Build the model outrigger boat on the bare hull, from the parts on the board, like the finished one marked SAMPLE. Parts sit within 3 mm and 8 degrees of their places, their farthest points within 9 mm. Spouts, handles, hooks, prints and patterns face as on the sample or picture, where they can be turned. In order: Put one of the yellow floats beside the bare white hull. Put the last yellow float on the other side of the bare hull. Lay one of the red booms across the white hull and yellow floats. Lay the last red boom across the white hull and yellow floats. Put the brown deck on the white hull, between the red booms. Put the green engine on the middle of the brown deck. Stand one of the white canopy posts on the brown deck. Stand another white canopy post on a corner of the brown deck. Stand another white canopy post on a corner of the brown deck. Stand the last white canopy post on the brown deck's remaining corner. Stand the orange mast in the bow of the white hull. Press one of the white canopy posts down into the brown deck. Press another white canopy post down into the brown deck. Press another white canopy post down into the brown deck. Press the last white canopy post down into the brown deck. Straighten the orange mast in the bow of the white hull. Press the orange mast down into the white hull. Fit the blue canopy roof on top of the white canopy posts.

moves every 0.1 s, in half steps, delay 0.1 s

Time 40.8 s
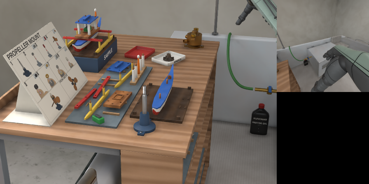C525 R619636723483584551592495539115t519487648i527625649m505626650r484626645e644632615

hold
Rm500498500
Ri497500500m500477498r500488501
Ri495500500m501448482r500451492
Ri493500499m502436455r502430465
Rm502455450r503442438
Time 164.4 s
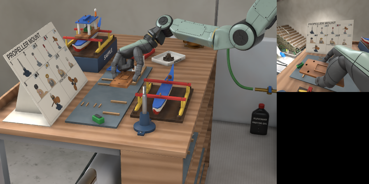C525 R486673657482578440404498527040t519516649i520597650m508554576r486551567e592624634

R599486496504498499500
R599492498504496497500
R599496498504496497500
R589508498504498497500
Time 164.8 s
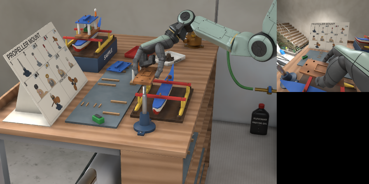C525 R507669656483581444404498526040t519516649i520597650m508554576r486551567e607632626

R573524499504498497500
R547532499
R518532501
R502526502500498500500
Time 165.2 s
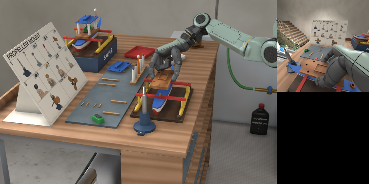C525 R521674656484582445403498526040t519516649i520597650m508554576r486551567e617635619

R498516502
R500506500
hold
hold
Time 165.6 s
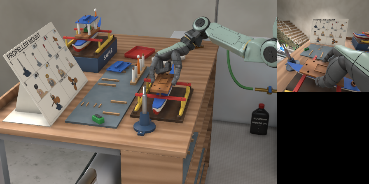C525 R521677656484582445403498525040t519516649i520597650m508554576r486551567e617635619

hold
Rt503527496r500501500
hold
hold
R503502504500500498500
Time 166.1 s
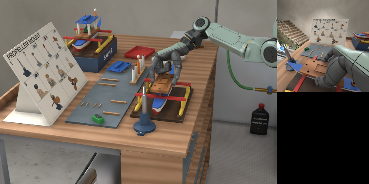C525 R521677656484582445403498525040t520516649i520597650m508554576r486552567e617635619

R505506505501502496500
R503506504
R500506500
R500506500
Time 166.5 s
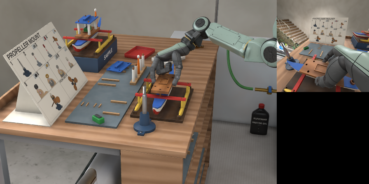C525 R522678657485583446403500526040t520516649i520597650m508554576r486552567e617635619

R500508500
R500510500
R500510500
R500510500
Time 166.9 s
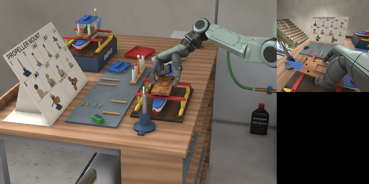C525 R522680657485583446403500526040t520516649i520597650m508554576r486552567e617635620

R500512500
R500512500
R500510500
R500506500
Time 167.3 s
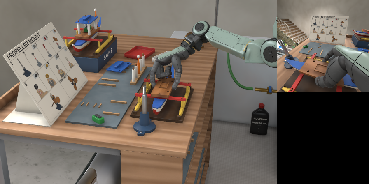C525 R521683657485583446403500526040t520516649i520596650m508554576r486552567e617635620

R500502500
R500500500
hold
hold
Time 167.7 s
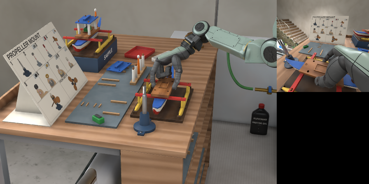C525 R521683657485583446403499525040t520516649i520596650m508554576r486552567e617635620

Rt501514499i501487499
Rt500499500i500499500
Ri500501500
hold
Rt500500499i500501500
Rt500499500
Rt500495500i500504500m500500501r500500501
Rt500491500i500509500m500499506r500498505
Rt499493500m500500507r500499506
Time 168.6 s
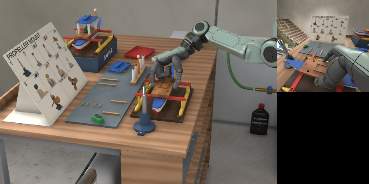C525 R522683657485583446403500526046t520512649i520600650m508554576r486552567e617635620

Ri499503500m500500507r500499506
Rm500500507r500499506
Rm500499506r500498505
R501490506t500501500r500499504
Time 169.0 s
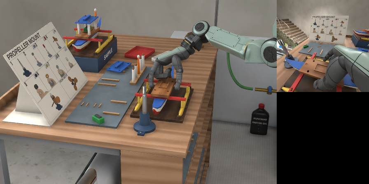C525 R522683657485583446403500526056t519505648i519607650m508553585r486550575e617635620

R505474517m500500502
R506464523
R506466523r500500501
R505476517
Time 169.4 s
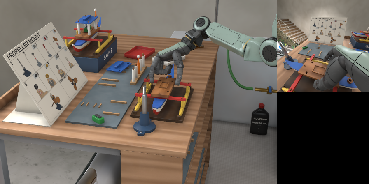C525 R522678660485583446403500526055t519506648i519607650m508553589r486549579e617635621

R501488508
hold
hold
hold
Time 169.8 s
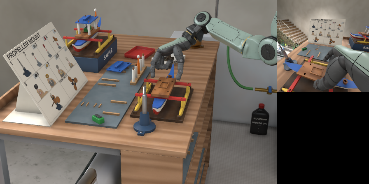C525 R523675662485583446403500526055t519506648i519607650m508553589r486549580e616634623

R493484493500502500500t500504500i500497500
R479474484502506500500t500506500i500496500
R453484464506512497500i500496500
R431502448507520495500t500504500i500496500
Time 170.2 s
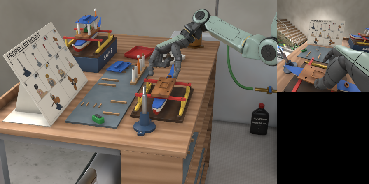C525 R519671660484584447404500529049t519510648i519603650m508553589r486549580e616635622

R419514438507524495500t500506500i500494500m500500499r500500499
R415518434509524496500t500501500i500499500m500500501r500499500
R413518435509524496500i500499500m500500501
R413518435509524496500i500501500
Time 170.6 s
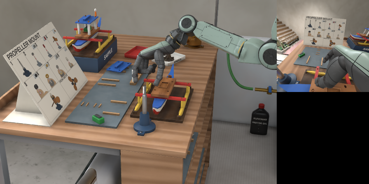C525 R501674646480587456411502545043t519514648i519599650m508553590r486548579e614635616

R413518435509526496500
R412518433509526496500
R412516433509524496500
R415518434509524496500
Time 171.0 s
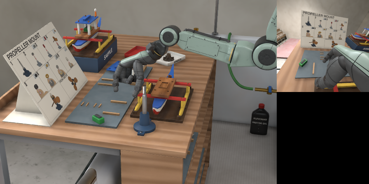C525 R484678634477590464419502559044t519513648i519600650m508553590r486548580e606634612

R417520438509524496500
R427520444509520496500
R448520459506514497500
R469520475502508500500
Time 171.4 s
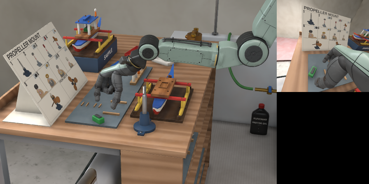C525 R465683620475594475431500572044t519513648i519600650m508553590r486548580e591629608

R486516490502504500500
R495510497
hold
hold
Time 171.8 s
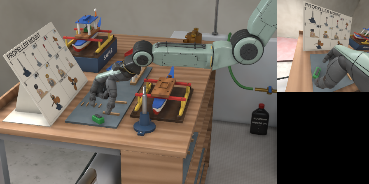C525 R462686618475594477433500574044t519513648i519600650m508553590r486548580e585627606

hold
hold
hold
R498512498t500504500i500497500
R495524495t500506500i500495500
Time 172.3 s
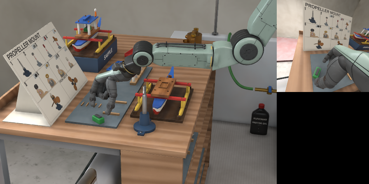C525 R462686618475594477433500574044t519513648i519600650m508553590r486548580e586627606

R495530493
R493530493t500504500i500495500
R493524493m500500499r500501500
R495516495t500511499i501489499m500500497r500501497
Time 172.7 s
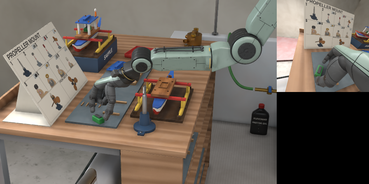C525 R461692617475594477433500574036t519518649i519594650m508553590r486548580e583625606

R498510498500502500500t500501500i500499500m500500499r500501500
R500506500t500499500m500500501r500500501
hold
hold
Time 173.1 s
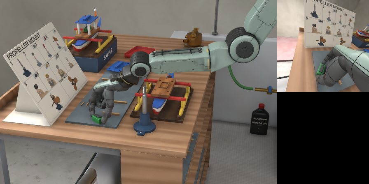C525 R460695616475594477434500575030t519522648i520590650m508553589r486549579e582625606

hold
R500498500t500503500i500496500
Rt500505500i500495500
Ri500495500
Rt500504500i500494500
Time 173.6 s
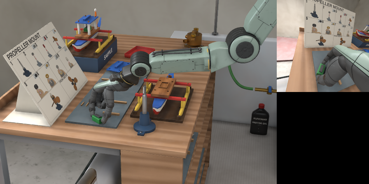C525 R460695616475594477434500575027t519524648i520588650m508553590r486549580e582625606

Rt500503500i500494500
Rt500499500i500498499
R500502500t501506499i501493498m500500498r500500499
Rt501514497i502487497m500499496r500500496
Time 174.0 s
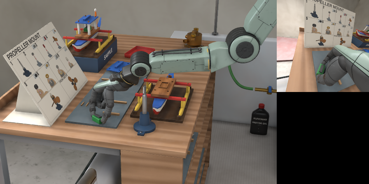C525 R460695616475594477434500575025t519525649i520585650m508553590r486549580e582625606

Rt501519496i502484496
Rm500500496r500500496
Ri502483497m500500496r500500497
Rm500500496r500500497
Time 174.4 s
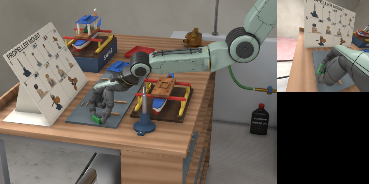C525 R460695616475594477434500575022t519526648i520584649m508552585r486549575e582625606

R500496500m500500496r500501497
R500478500
R502458502t502517497i503483496m500500496r500501497
R516442509500506500500
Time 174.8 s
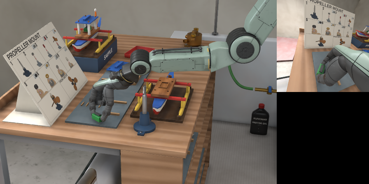C525 R460692616475594477434500575023t519526648i520584650m508552580r486550572e582625606

R534438520500514500500m500501497r500501497
R555450533500524500500
R571466544500532500500
R578476549500536500500m500501499r500501499
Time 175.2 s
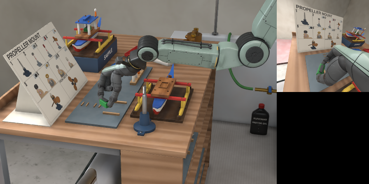C525 R469680621471594481444500583023t519526648i520584650m508553576r486551568e590629606

R580480550502536500500
R580482550502536498500
R579480551500536498500
R579480551500536500500
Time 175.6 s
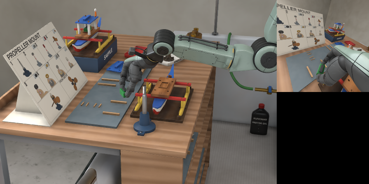C525 R484676631467594489466500594023t519526648i520584650m508554576r486552568e603633605

R578480549502536500500
R578480549502536498500
R579480551502536498500
R579482551502536498500
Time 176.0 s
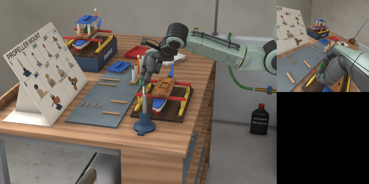C525 R504670644465594499495499600023t519526648i520584650m508554576r486552568e612636605

R576484549502536498500
R569498544502534500500
R558516536500528500500
R535528522500516498500
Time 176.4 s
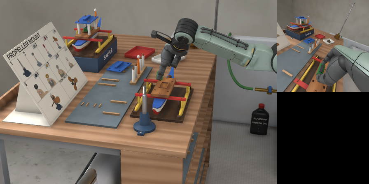C525 R519669654466594508520499598023t519526648i520584650m508554576r486552568e619637606

R512530508
R500522502
R498514500
hold
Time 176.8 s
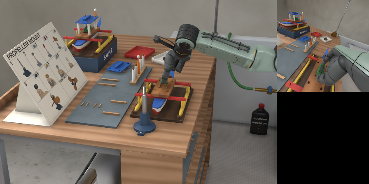C525 R522674656467594509525499597023t519526648i520584650m508554576r486552568e621637605

hold
hold
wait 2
R500500500497502496500
R498500500492502491500
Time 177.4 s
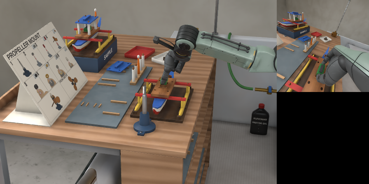C525 R522674656467594509525499597023t519526648i520584650m508554576r486552568e621637605

R496500501490500490500
R496500501490500490500
R498500500490502490500
R498498500490502490500
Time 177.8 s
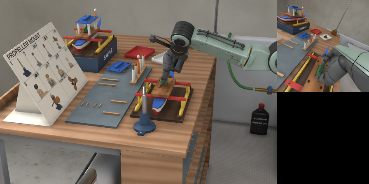C525 R522675656474596504526503597023t519526648i520584650m508554576r486552568e616636607

R498500500490502490500t503517497i502483496
R496500501490502492500
R498504500
R498506502498500498500
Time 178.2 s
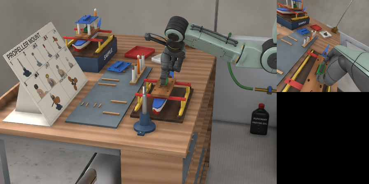C525 R522675655481598496528509596023t520526649i520584650m508554576r486552568e610635608

R500506502
R497502505
R495502507502500502500
R497502505505500503500
